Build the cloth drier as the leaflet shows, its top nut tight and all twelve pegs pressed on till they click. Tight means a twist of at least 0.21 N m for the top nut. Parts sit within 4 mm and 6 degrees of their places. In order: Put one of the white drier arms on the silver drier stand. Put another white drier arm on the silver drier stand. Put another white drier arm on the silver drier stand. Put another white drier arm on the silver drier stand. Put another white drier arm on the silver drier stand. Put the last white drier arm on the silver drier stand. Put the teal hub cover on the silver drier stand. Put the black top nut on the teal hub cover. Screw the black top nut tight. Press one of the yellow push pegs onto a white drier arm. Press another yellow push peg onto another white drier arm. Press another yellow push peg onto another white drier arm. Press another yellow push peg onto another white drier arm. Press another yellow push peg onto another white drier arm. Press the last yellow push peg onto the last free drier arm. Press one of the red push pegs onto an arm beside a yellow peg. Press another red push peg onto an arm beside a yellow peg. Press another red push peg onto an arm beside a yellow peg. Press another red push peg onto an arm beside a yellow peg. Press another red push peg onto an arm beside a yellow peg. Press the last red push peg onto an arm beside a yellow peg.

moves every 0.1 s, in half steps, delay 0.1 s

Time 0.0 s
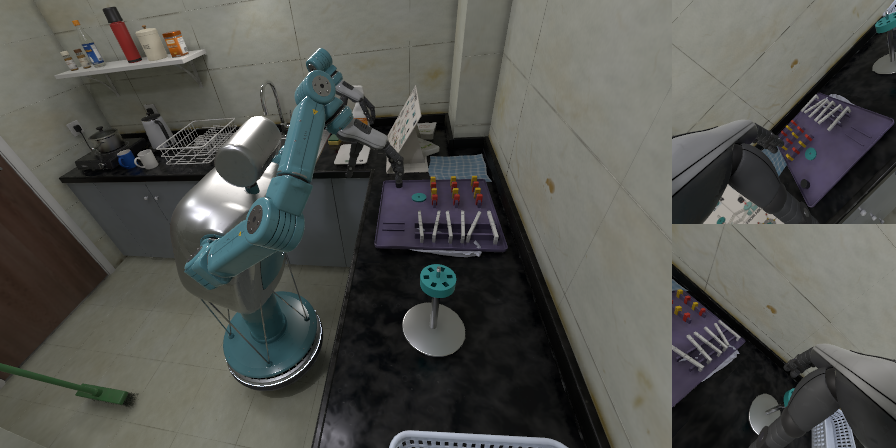C539 R508597408500600500596500473096t515488623i521606624m504606625e455593365 L503607520500600500404500527096t515512623i521394624m504394625e463616567

hold
R500498500
R498494500 L500502500
R498488500e496488503 Le493496505
R498480500e494482503 Le487492508
R496476503e493480505 L500500500e483488509
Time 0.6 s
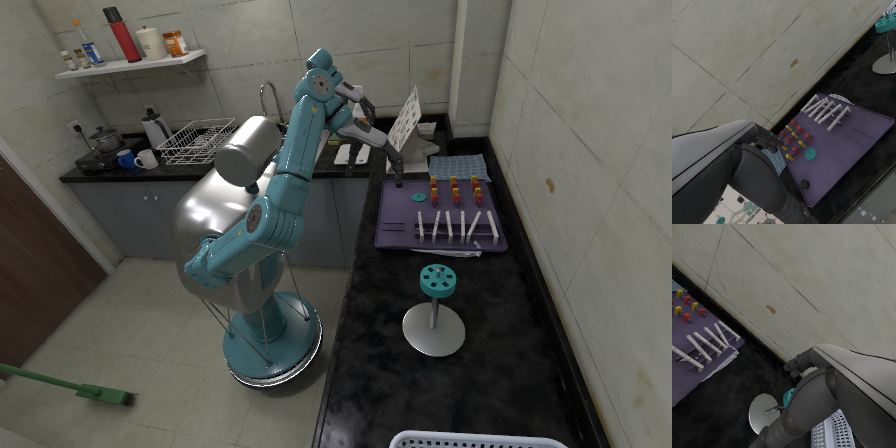C539 R508595408500600500596500473096t515488623i521606624m504606625e455592365 L503607520500600500404500527096t515512623i521394624m504394625e463616568

R498474502e493478507 L502504500e482488512
R502470500e494474509 Le480486512
R498464500500500498500e492470510 Le478482512
R498462500e492470510 Le476482513
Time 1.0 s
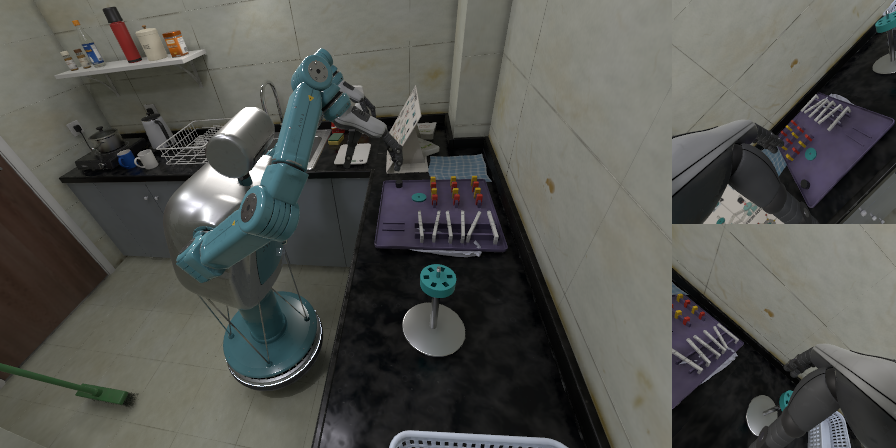C539 R507589408500600500596500473096t515488623i521606624m504606625e453586367 L503607520500600500404500527096t515512623i521394624m504394625e459613570

R500460500e490466512 Le474480513
R500458500e490466514 Le474478513
R500458500e493466516 Le474478513
R502458500e490464514 Le474476513
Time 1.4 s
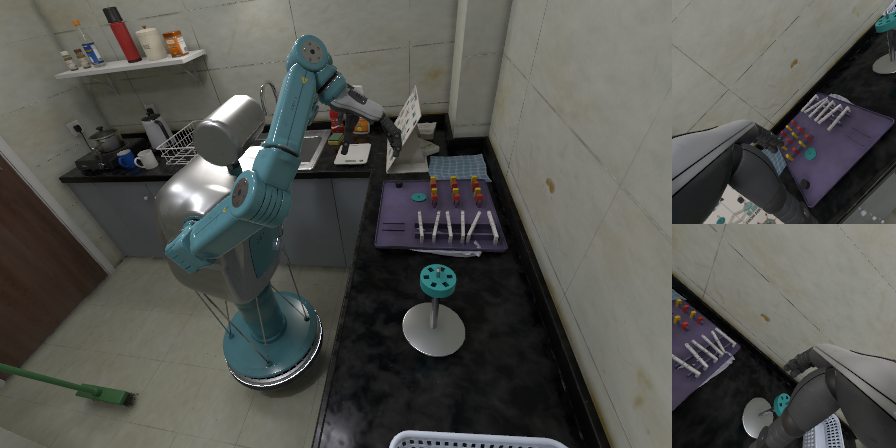C539 R507580408501600500596499473096t515488623i521606624m504606625e451579370 L503607520500600500404500527096t515512623i521394624m504394625e454608573

R502460500e490464514 Le474474511
R500460500e493468516 Le476476511
R502462500e493470516 Le477476508
R502464500e493470516 L500500500e479476508
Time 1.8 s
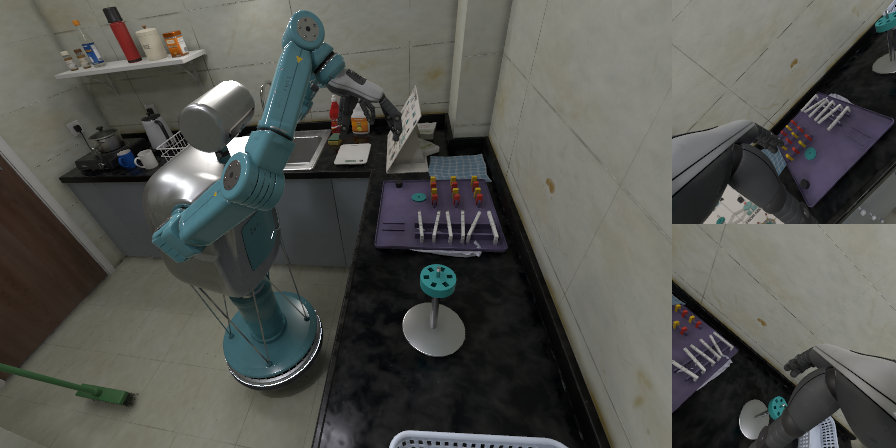C539 R507571408500600500596500473096t515488623i521606624m504606625e449572373 L503607520500600500404500527096t515512623i521394624m504394625e448603575

R502466500e494472513 Le481478508
R502470500e496474509 L498498500e481478508
R502476500500500500500e495476507 Le481478508
R500482500e497482507 Le487482505
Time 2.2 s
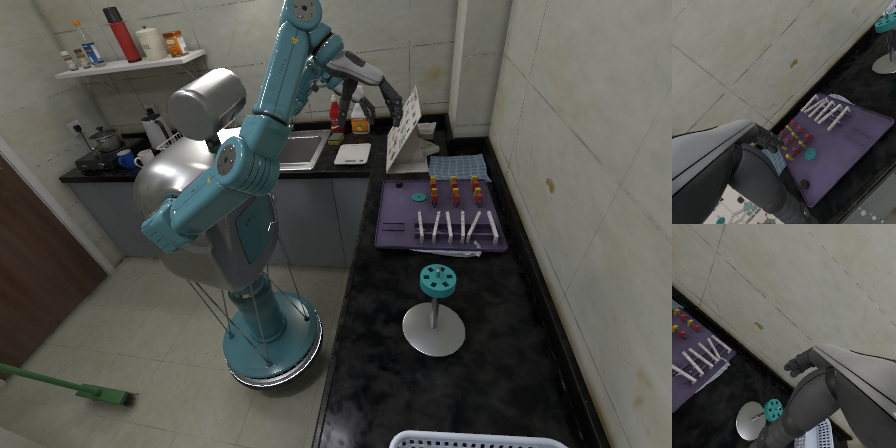C539 R507563408501600500596499473096t515488623i521606624m504606625e448565376 L503607520500600500404500527096t515512623i521394624m504394625e444598577

R502488500e499488506 Le492488503
R502492500e501492506 L502498500
R502496498 L500498500
hold
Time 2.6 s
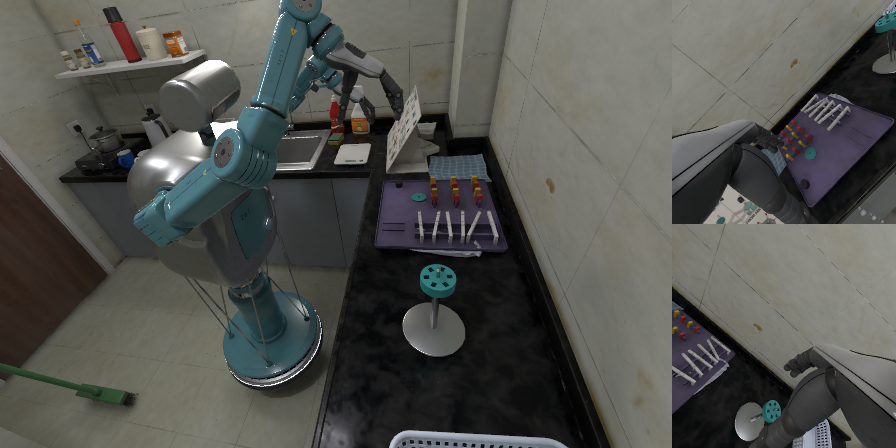C539 R508561408500600500596500473096t515488623i521606624m504606625e447563377 L503607520500600500404500527096t515512623i521394624m504394625e442595577

hold
hold
hold
hold
hold
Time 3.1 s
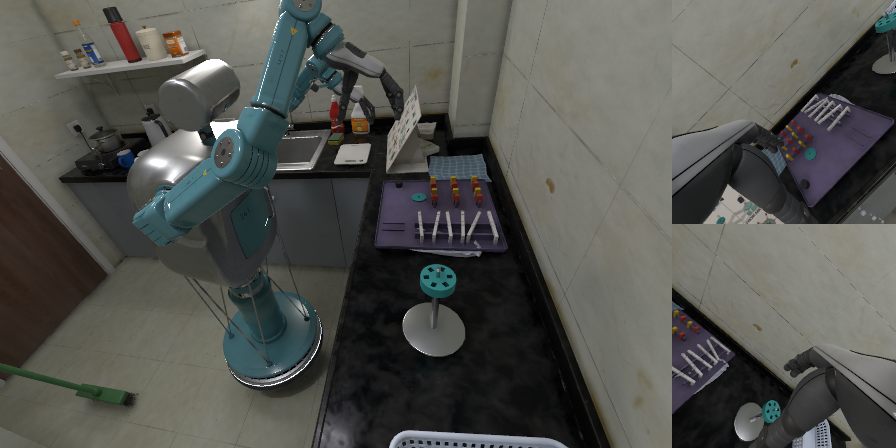C539 R508561408500600500596500473096t515488623i521606624m504606625e447563377 L503607520500600500404500527096t515512623i522395624m505394625e442595578

Li501500500m501500500
Li502500500
Lm502500500
Li502500500
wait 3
R501506463503492504500t500502501i500498501m500498500e491498465 L523500490500498500500t500498501i500505501m500502500
R502516424503484508500t500507501i500493501m500492500e481500430 L539500481500496500500t500493501i500511501m500508500
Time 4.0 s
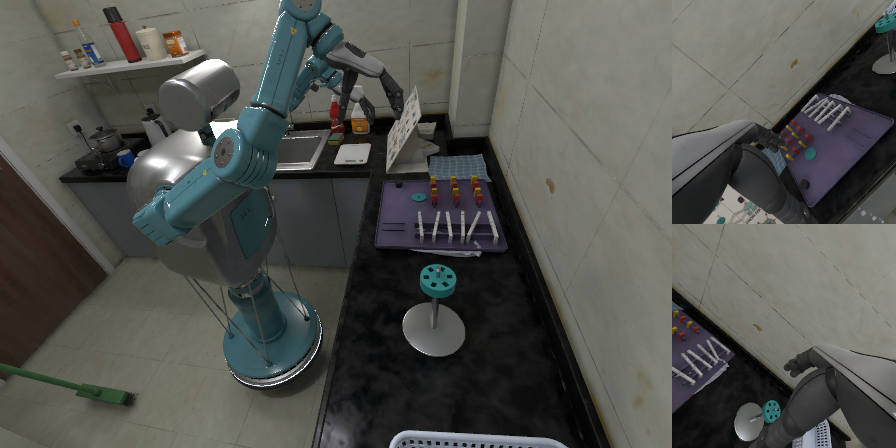C539 R508561407500600500597500474096t515488623i521606624m504606625e447563377 L503607520500600500404500527096t515512623i524395624m506394625e442595578

R498532392506480509500t500511501i500489501m500488500e467508400 L531500482t500488501i500514501m500512500
R488546380506476511500t500512500i500487500m500488500e459522388 Lt500487501i500512500m500512500
R471560375504474511500t500512500i500489500m500488500e450534381 Lt500490501i500511500m500512500
R456574374504474511500t500512500i500489500m500488500e446556384 Li500511500m500512500
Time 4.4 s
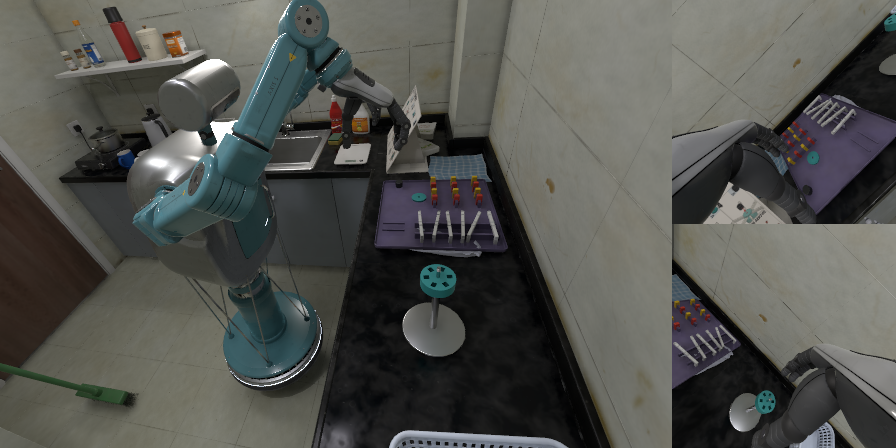C539 R505570381492600502599508493074t515502624i521591625m504592625e438567351 L509607517500600500403500525073t515497626i524412626m506408625e445591576

R441592379503474514500t500507500i500490500m500488500e441572391 Lt500497498i500511500m500512500
R427602391501474514500t500510500i500494500m500498500e429580401 Lt500493499i500511500m500512500
R414610408501474514500t500501500i500499500m500499500e420582411 Lt500491500i500512500m500512500
R409618425501476514500t500502500i500498500m500499500e409578423 Lt500490500i500513500m500512500
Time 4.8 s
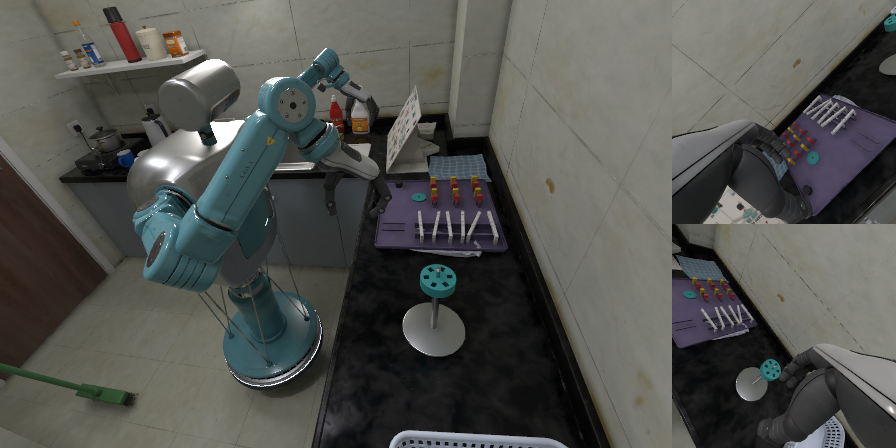C539 R492589359483599501598516510056t515511624i521582625m504583625e427579333 L509607517500600500403500525055t515493625i524424626m506421625e446591576

R416624444499480514500t501512499i500490499m500493499 Lt500489500i500506500m500512500
R428618460498486513500t500502500i500498500m500498500 Lt500490500i500506500m500505500
R456574480499492508500t500506500i500496500m500497500 Lt500489500m500505500
R484526493t499496500i500504500m500501500 Lt500489500m500503500
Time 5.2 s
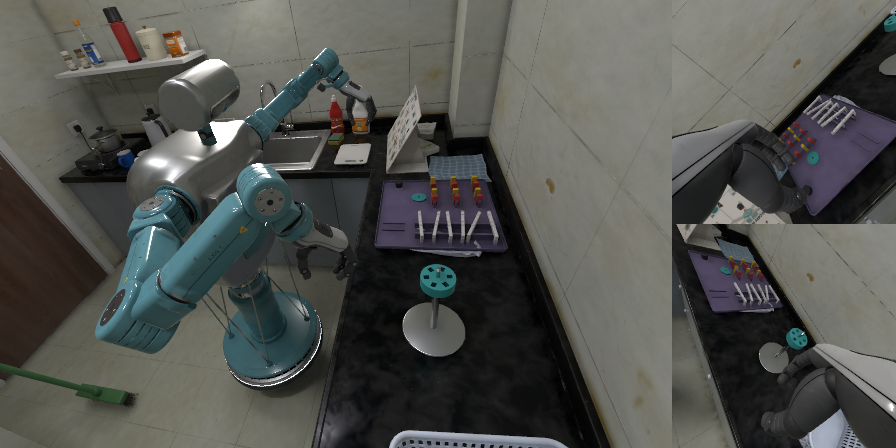C539 R474614348475597498594525522046t516517624i521577625m504580625e408595320 L508607517500600500403500525033t515481625i524434626m506433625e445591576

Lt500493499i499505499m500506499
Ri500503500 Lt500498500i500501500m500502500
Rt500498500 Lt500496499i500501499m500501499 B501500499
Lt500498500i500498500m500499500 B505502492
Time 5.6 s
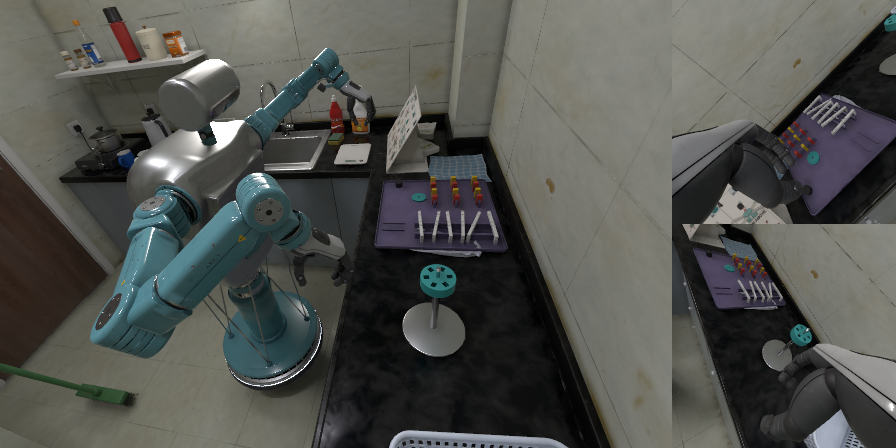C539 R474615348474597498594526523051t515514624i521580625m504580625e405596319 L509607517500600500403500525021t515473624i523437625m506437625e446591576

B512505478
B521509463
B530512450
B536514440
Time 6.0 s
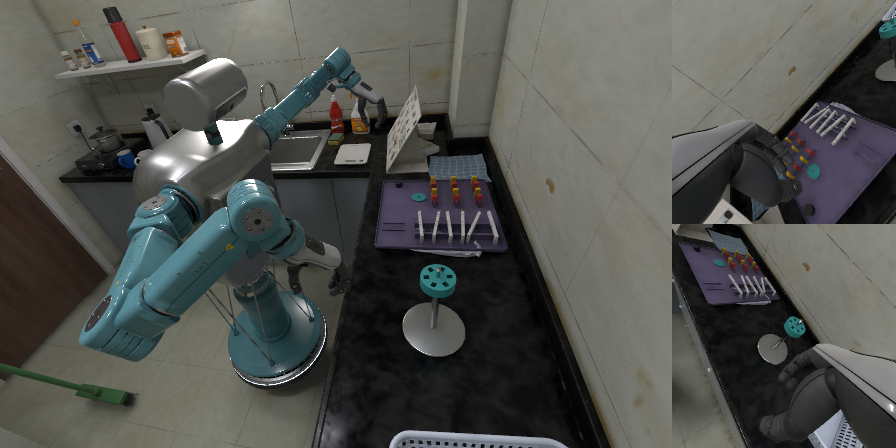C539 R471615341474597500595526515051t515514624i521580625m504580625e402596318 L520607507500600500406500533020t516471624i523436625m506436625e459591572

B539515434
B540515431
B540514432
B537514437
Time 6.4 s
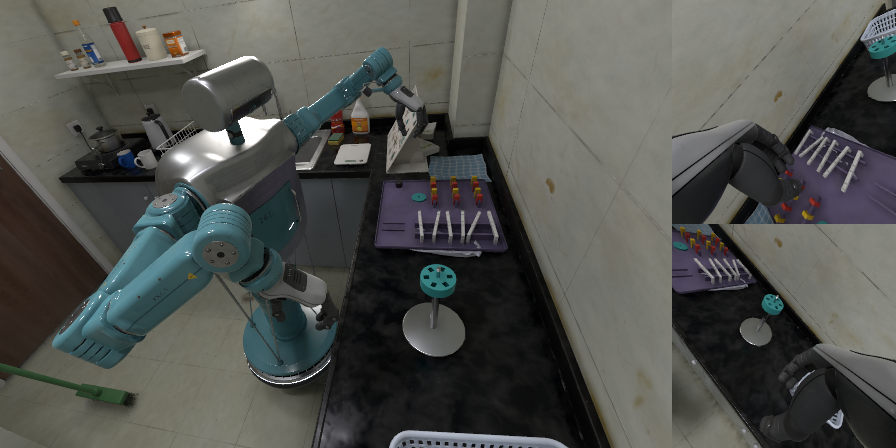C539 R464615323475597506596526492052t515514624i521580625m504580625e390596316 L550607473500600500416500554020t516471624i523436625m506436625e508591548

B532512446
B525510457
B517507471
B507503486
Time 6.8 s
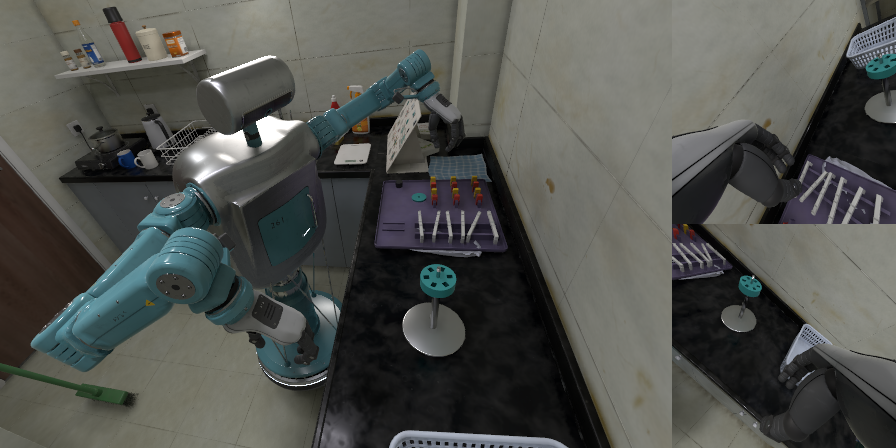C539 R458615313476597509595526480052t515514624i521580625m504580625e384596317 L563607451500600500424500565020t516471624i523436625m506436625e529591532

hold
hold
hold
hold
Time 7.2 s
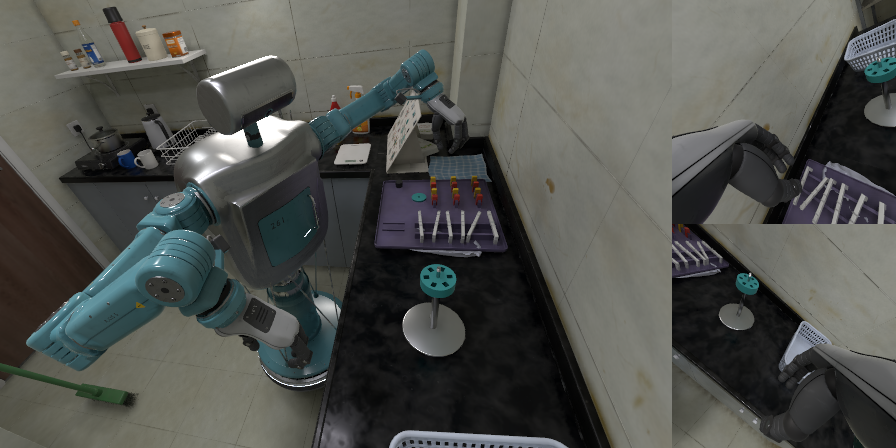C539 R456615313476597510594526479052t515514624i521580625m504580625e383596317 L563607449500600500425500566020t516471624i523436625m506436625e533591529

hold
hold
L516506481500496500500
L531518462500492500500
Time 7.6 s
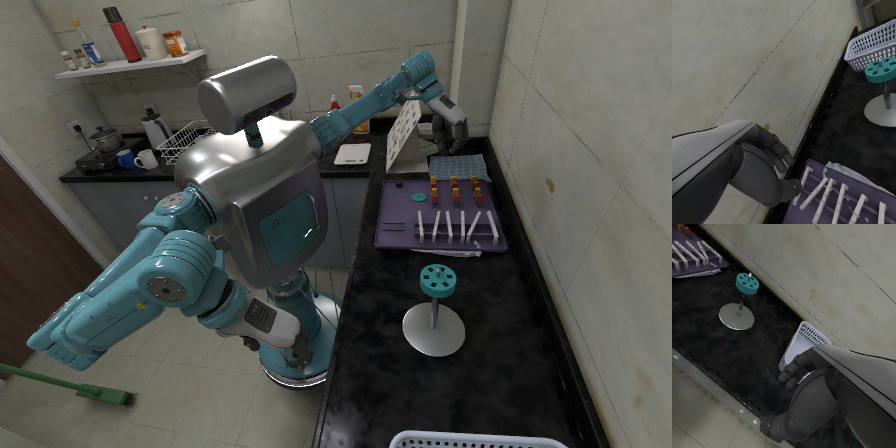C539 R457615313476597510594526479052t515514624i521580625m504580625e383596317 L564607448500600500424500565020t516471624i523436625m506436625e533591529

L530554463500486500500
L521590474500480500500
L514618485499472498500
L509630488499468498500
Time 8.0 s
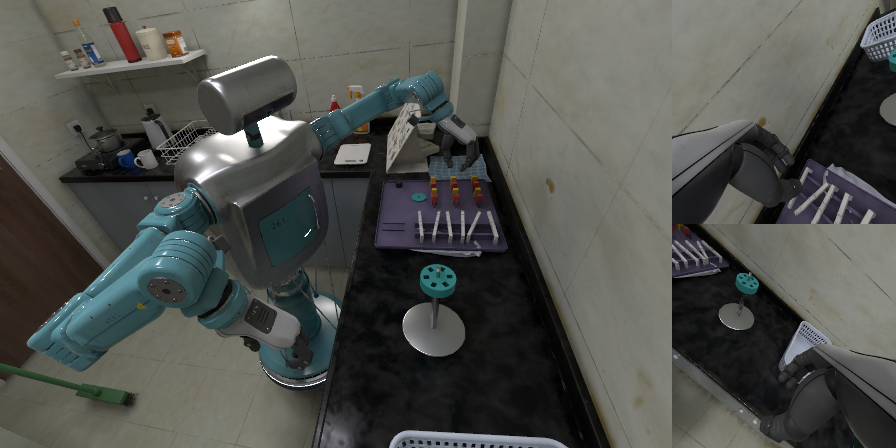C539 R457615312476597509594526479052t515514624i521580625m504580625e383596317 L569621441499600500417499555020t516471624i523436625m506436625e536591525

L506632491499468498500
L504630495500470500500e516512481
L502618496500472500500
L500602497499476498500
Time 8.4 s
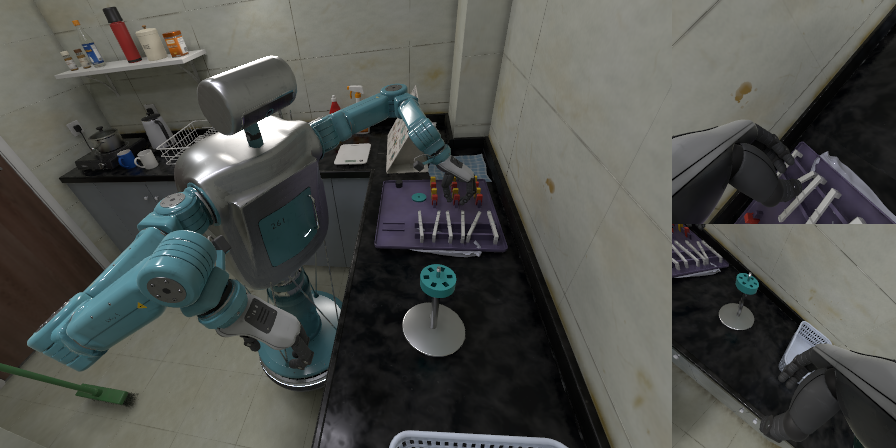C539 R457615312476597509594526479052t515514624i521580625m504580625e383596317 L571652440500600500405499532020t516471624i523436625m506436625e540595520

L500588500499480498500
L500572500500486500500
L502554499500492500500
L500538500
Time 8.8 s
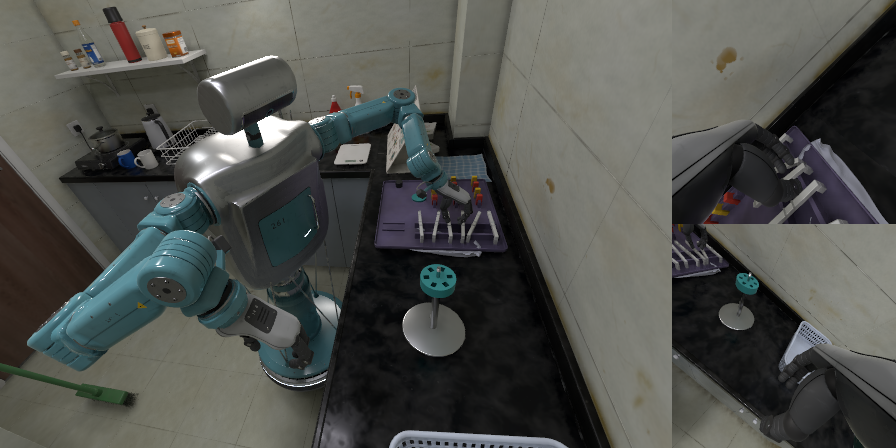C539 R457615312476597509594526479052t515514624i521580625m504580625e383596317 L571667439500600500402500522020t516471624i523436625m506436625e542598516

L500520500
hold
L500500500
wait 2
L496504505496498501500
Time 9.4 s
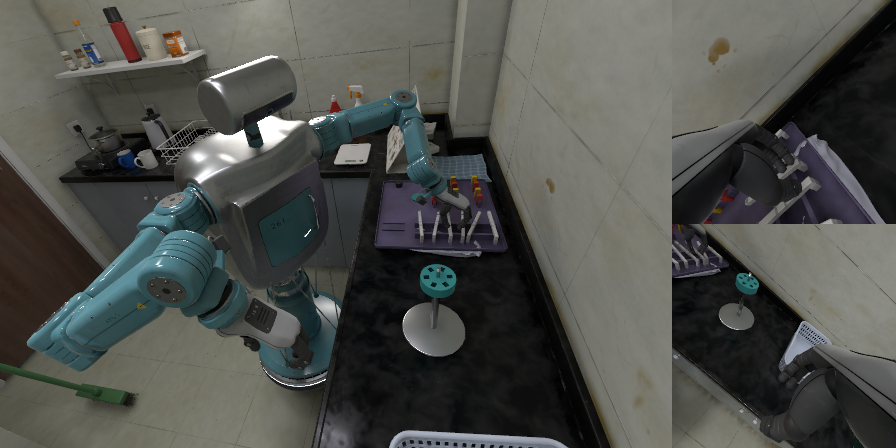C539 R457615312476597510594526479052t515514624i521580625m504580625e383596317 L571671439500600500402500521020t516471624i523436625m506436625e543599514

L494510509494498502500
L496522508496498501500
L498532504e504500492
L500534500e506502488
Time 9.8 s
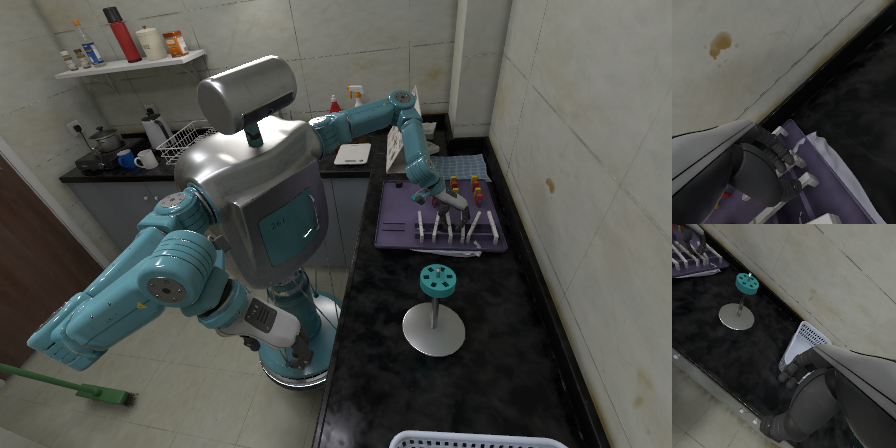C539 R457615313476597510594526479052t515514624i521580625m504580625e383596317 L570674441499600497402500520020t516471624i523436625m506436625e542600516

L502528499
L498522501
L500512500
L500506500
